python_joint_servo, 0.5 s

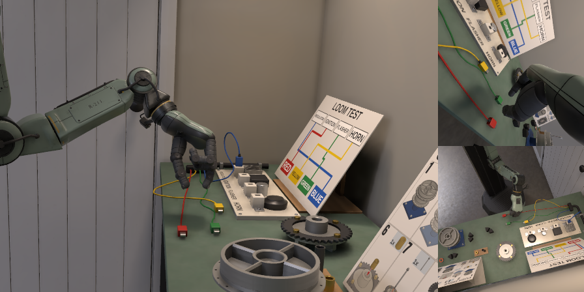R joints 2 0 116 -36 -84 3, 521 -149 102, -18 -48 -86, 93 -37 1, 15, tips 19 33 149, 20 80 150, 8 52 90, -14 49 80. Torso joints 707. Base. Camera -59 -1164 431, 52 83 -20, 85 -52 5
arm.servo_j([0.028, -0.001, 2.019, -0.635, -1.474, 0.050])
arm.gripper.move(0.015)
arm.move_thumb(0.019, 0.033, 0.149)
arm.move_index(0.020, 0.080, 0.150)
arm.move_middle(0.008, 0.052, 0.090)
arm.move_ring(-0.014, 0.049, 0.080)
torso.move(0.707)
base.move(0.000, 0.000, 0.000)

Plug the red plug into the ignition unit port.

arm.servo_j([0.033, -0.120, 1.936, -0.852, -1.343, 0.059])
arm.move_ring(-0.013, 0.048, 0.079)
